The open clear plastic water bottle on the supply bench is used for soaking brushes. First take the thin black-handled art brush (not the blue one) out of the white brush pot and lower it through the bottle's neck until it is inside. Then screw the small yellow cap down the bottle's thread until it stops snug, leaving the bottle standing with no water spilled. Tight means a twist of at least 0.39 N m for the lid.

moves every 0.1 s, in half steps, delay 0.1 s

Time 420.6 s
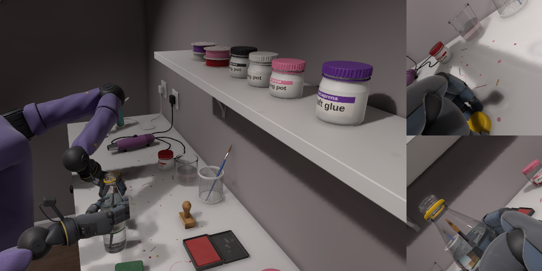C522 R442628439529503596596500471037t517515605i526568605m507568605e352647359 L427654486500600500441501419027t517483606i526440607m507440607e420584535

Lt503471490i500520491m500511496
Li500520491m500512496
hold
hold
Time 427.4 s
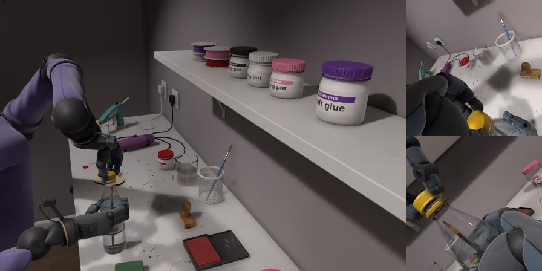C522 R442628439529503596596501471034t517517604i526567606m507567606e352647359 L441604436500600500470500405022t516480605i526442606m507442606e402550481

L500502500499594498500e526502575
L498502501499594498500
L500500500499594498500
L498500501500594497500
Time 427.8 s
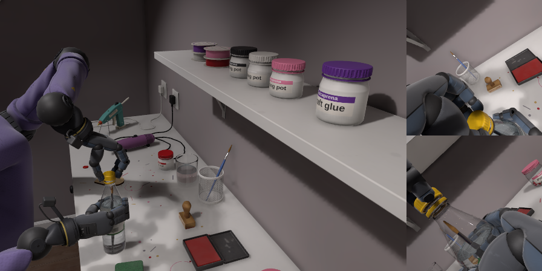C522 R442628439529503596596501471034t517517604i526566606m507566606e352647359 L441604436500600501417500445022t516480605i526442606m507442606e406548497

L497500500500594497500
L497500500499594498500e521530578
L499500498499594498500
L498498501499594498500
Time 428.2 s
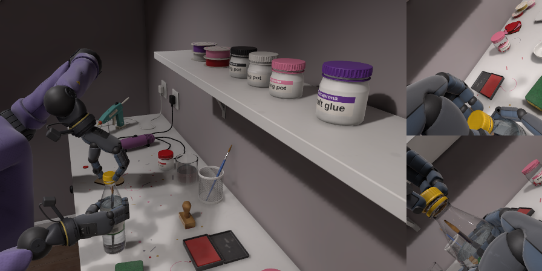C522 R442628439529503596596501471033t517518604i526566606m507566606e352647359 L441604435501600501400501501022t516480605i526442606m507442606e410552514

L498498501499592498500e522550558
L500498500499590498500
L499498498499586498500
L499498498500584497500e534574510
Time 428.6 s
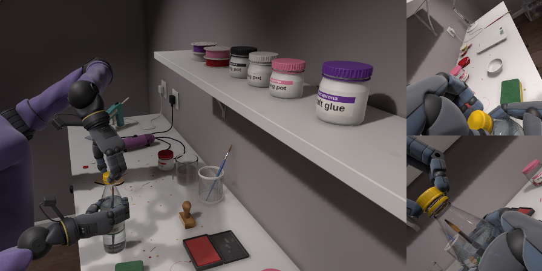C522 R442628439529503596596501471033t517518604i526566606m507566606e352647359 L441604435501600500429500571022t516480605i526442606m507442606e414562527

L497498500500586497500e541590495
L498498501499588498500e540594477
L497498502499590498500
L496498501500592497500
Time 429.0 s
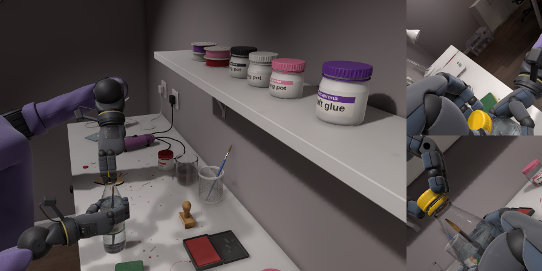C522 R443628439529503596596501471033t518518604i526566606m507566606e352647359 L441604435501600500485500599022t516480605i526442606m507442606e422579528

L496500498500592497500
L496500498500594497500t503472490i500519492m500511497
L496500501500594497500
L496500501499582498500t502481494i500513495m500507498e503492422
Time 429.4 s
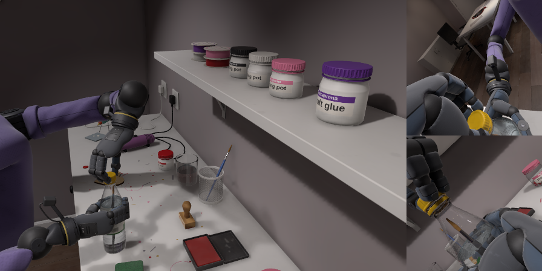C522 R442628439529503596596501471033t518518604i526566606m507566606e352647359 L441604435501600499543500590022t516479605i526442606m507442606e426586516

L496500501500548500500t500495499i500503499m500502499
Lt500502500i500498500m500498500
Lt500503500i500496500m500496500
Lt500506500i500493500m500493500
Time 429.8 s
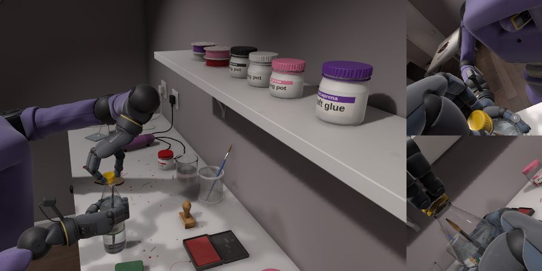C522 R442628439529503596596500471033t517518604i526566606m507566606e352648359 L440604435500600499579501561025t517481605i526441606m507441606e426585506

Lt500509500i500490500m500490500
Lt500507500i500493500
L497496500t500503500m500496500
hold
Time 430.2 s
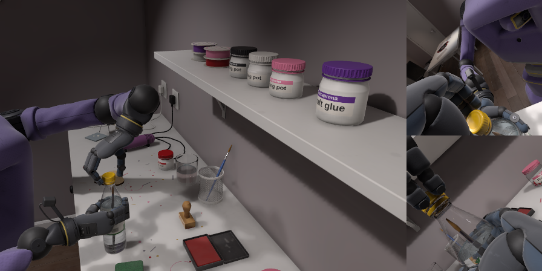C522 R442628439529503596596500471033t517518604i526566606m507566606e352648359 L440605435500600499579500561041t517489605i526431606m507431606e426585506

hold
hold
hold
hold
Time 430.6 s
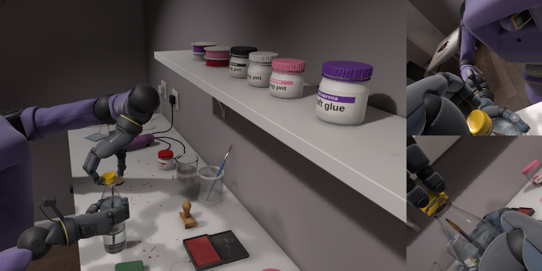C522 R442628439529503596596500471033t517518604i526566606m507566606e352647359 L441604435500600499579500561043t517489605i526431606m507431606e426585506

hold
L497498500
L496498498
hold
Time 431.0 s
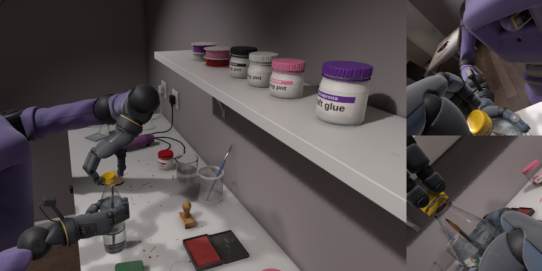C522 R442628439529503596596500471033t517518604i526566606m507566606e352647359 L441604435500600499579500561043t517489605i526431606m507431606e426585506

hold
L497502502500464500500t500501500
L496504505500426500500
L497502507500410500500
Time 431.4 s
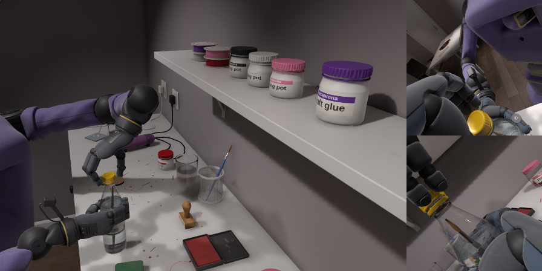C522 R442628439529503596596500471033t517518604i526566606m507566606e352647359 L440605435500600500573500569043t517489605i526431606m507431606e426586509

L497496502500412500500e489486567
L496496498501412502500
L496496498500410503500
Rt500523494i500481495m500490498 L496496498498412501500e484468533
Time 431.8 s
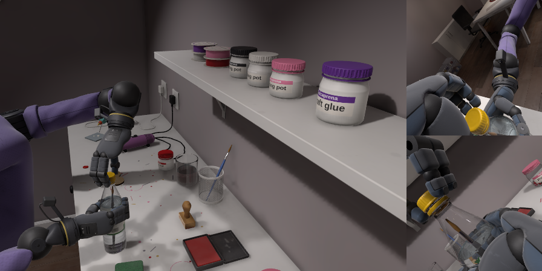C522 R442628439529503596596500471033t517518604i526566606m507566606e352648359 L440606435501600501515499599043t517490605i526431606m507431606e424583524

L496496498498416501500
L496498498500416503500
L496498498500416503500t500496500i500503500m500503500
L498496497501442502500t501494500i500504500m500502500e493468483
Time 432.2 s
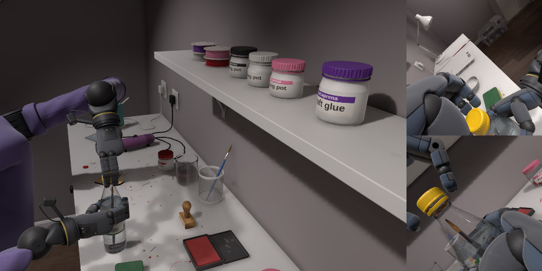C522 R442628439529503596596500471033t517518604i526566606m507566606e352648359 L440606435501600500454500589043t517490605i526431606m507431606e420576529

L499496496500476500500t500497500i500502500
Lt500495500i500505500m500505500
hold
Lt500496500i500505500m500505500
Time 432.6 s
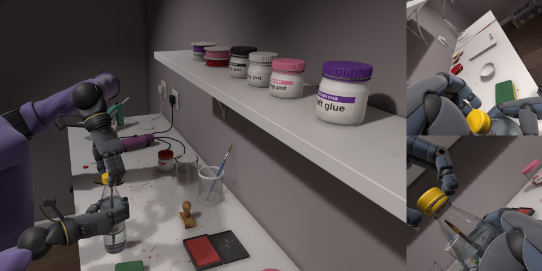C522 R442628439529503596596500471033t516518604i526566606m507566606e352648359 L441605435501600500432501573037t517486605i526433606m507433606e419572527

Lt500497500i500505500m500505500
Lt500496500i500505500m500505500
Lt500501500i500505500m500505500
Lt500498500i500501500m500501500
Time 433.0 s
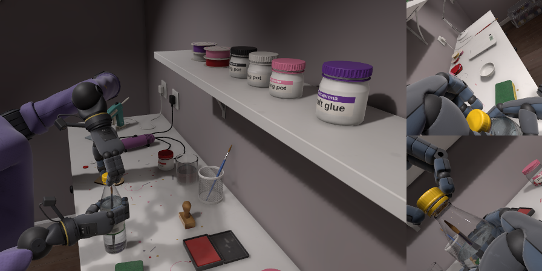C522 R442628439529503596596500471033t516518604i526566606m507566606e352648359 L441605435501600500432501574027t517482606i526440606m507440606e419572527

Lt501486497i500508497m500504499
Lt502474492i500514494m500507497
L497498500500502500500t503470490i500518492m500510497
L497498500500524500500t502472490i500518492
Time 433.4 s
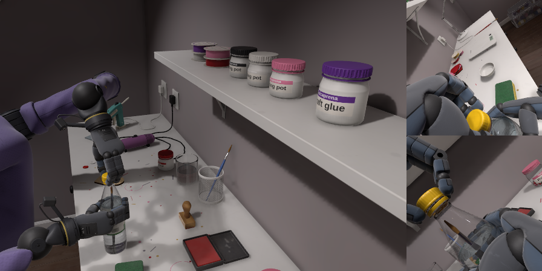C522 R442628439529503596596500471032t516518604i526566606m507566606e352648359 L441605435501600500432501574025t517481606i526441606m507441606e419572528

Rt502523494 L498496501500554500500t502472490i500520492m500511497
L498496501499572498500
L496496501499576498500
L493498500499576498500e514530482
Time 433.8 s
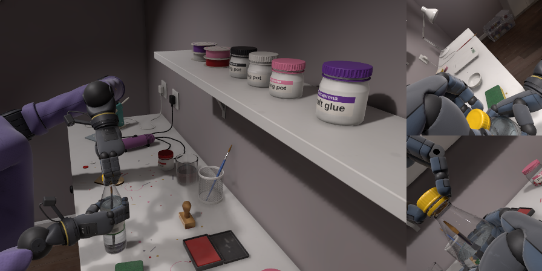C522 R442628439529503596596501471032t517518604i526566606m507566606e352648359 L440606435501600500460500592023t519480605i526442606m507442606e421577529

L493498500500578497500
R496498498500500500500 L494498502500578497500
L494498502499576498500t497472490m500511496
L494498502499554498500
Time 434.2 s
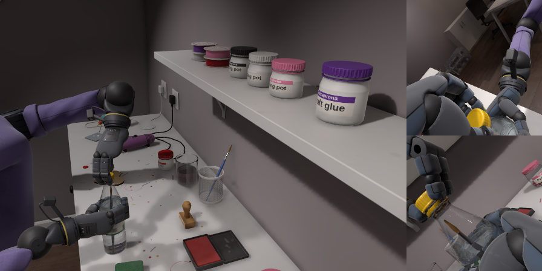C522 R442628439530503595595500470031t517519604i526565606m507565606e352648360 L440605435501600500515500599022t522479605i526442607m507442607e424583525

Lt493473490i500520491
R497498500
L498498501t491474490
hold
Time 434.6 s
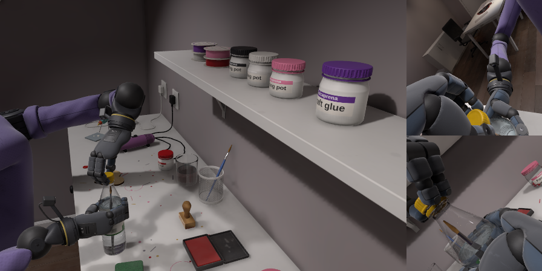C522 R442628439530503595595500470030t516519604i526565606m507565606e352648360 L439605435501600499537501593020t524478605i526442606m507442606e425585521

L497498500502502499500t490474490
L496498501502514499500e501494487
L497498502500528500500t489474490
L498498501500526500500
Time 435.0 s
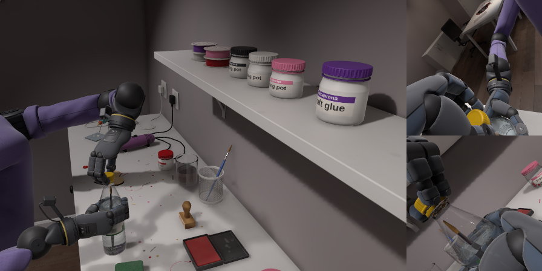C522 R442628439530504595595500470030t516519604i526565606m507565606e352648360 L440605435501600499538500592020t524478605i526442606m507442606e425585520

Lt487474489
L496498501
hold
hold
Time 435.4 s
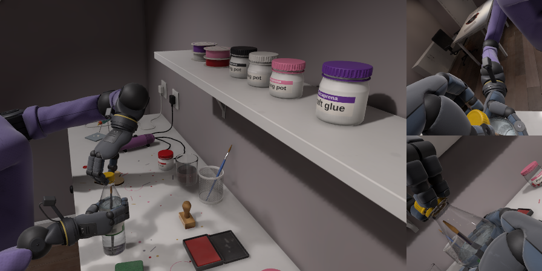C522 R443628439531504595595500469030t517519604i526565606m507565606e352648360 L440605435501600499550501587020t524478605i526442606m507442606e425585518

L498498501502516499500t486474489
L497498502502532499500
L496498501500530500500
hold
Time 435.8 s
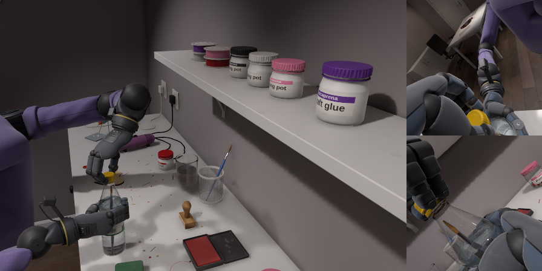C522 R443628439531504595595500469030t517519604i526565606m507565606e352649360 L440605435501600499558500581020t524478605i526442606m507442606e426586515

hold
L497498500502500499500t490477492i500516493m501509497
Lt495491498i500507498m500504499
L497496500500500500500t500501500i500499500m500499500
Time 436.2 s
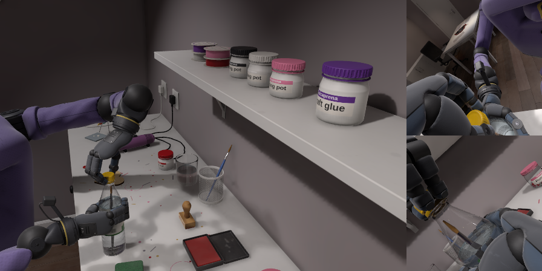C522 R443628439531504595595500469030t517519604i526565606m507565606e352649360 L439605435500600499562501578020t524478605i526442606m507442606e426586514

Rt502517497i500487497m500493499
Rt500506499i500496499m500498499 L497490500t498503500i500497500m500497500
Rt500499500i500501500m500501500 L497484500t498504500i500495500m500495500
Rt500497500i500503500m500503500 L494470499t494514500i500487500m500487500
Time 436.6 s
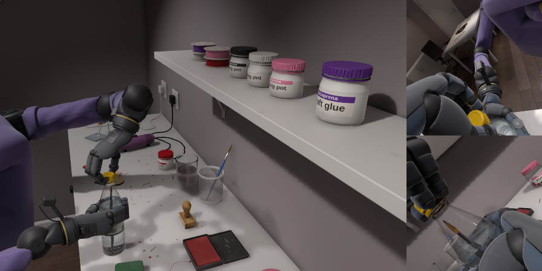C522 R442628439530504595595501470031t517519604i526565606m507565606e352648359 L440605435500600499561501579024t526480605i526440606m507440606e426586514

Rt500496500i500504500m500504500 L492462499t492514500m500486500
Rt500482501i500516500m500516500 L481458494t493509500m500491500
Rt500471499i500526499m500525499 L467460489
Rt501476499i500524499m500526498 L456462482e495476486
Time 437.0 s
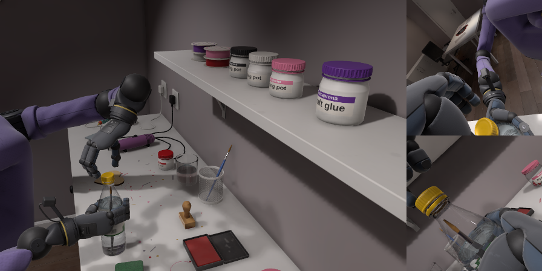C522 R442628439529504596596501471045t517512604i526572606m507572606e352648359 L438598435501600499562500579050t519493605i526428606m507428606e425583512

Rt500486498i500514499m500514499 L452464480e493476490
Rt500497499i500503500m500503500 L460472485
Ri500498501m500498501 L470482489t499499500
Ri500497501 L484492494
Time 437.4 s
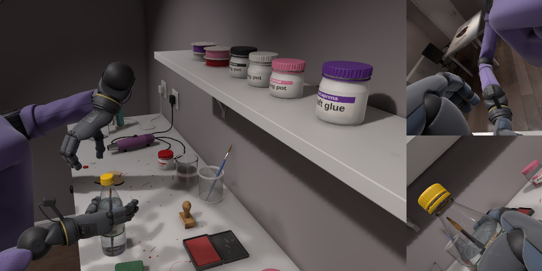C522 R442628439529503596596500471083t517488604i526595605m507595605e352648359 L430591431501600499562500579050t518493605i526427606m507427606e424578511

Rm500498501
R495498493
R492498486 L498496501
R489496474
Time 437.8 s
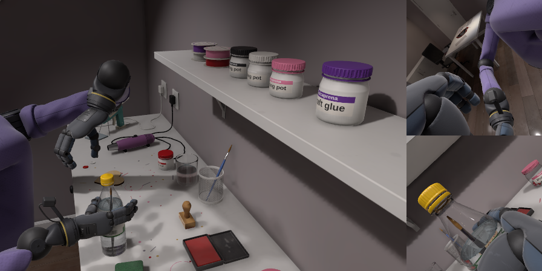C522 R442628439529503596596501471083t517489604i526592606m507592606e352648359 L428591430501600499562500579049t517492605i526427606m507427606e424577510

R485494462e484498470
R481494450e477500465
R481492445e474496460
R479486439e474482450
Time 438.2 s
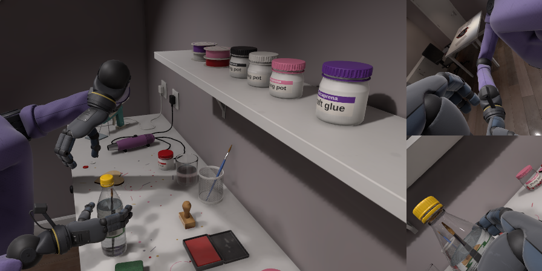C522 R440628431529504596596501471083t517489604i526592606m507592606e348648353 L428591430501600499562500579049t517492605i526427606m507427606e424577510

R476484436e473468441
R476482431e470460438
R478482435e471458442
R482486451e479464456
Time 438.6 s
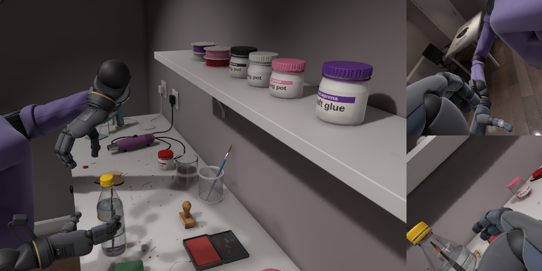C522 R435625417529503596596500471083t517489604i526592606m507592606e341643341 L428590430501600499562500579049t517492605i526427606m507427606e424577510

R488490469e488472472
Re495484486
R496496498
hold
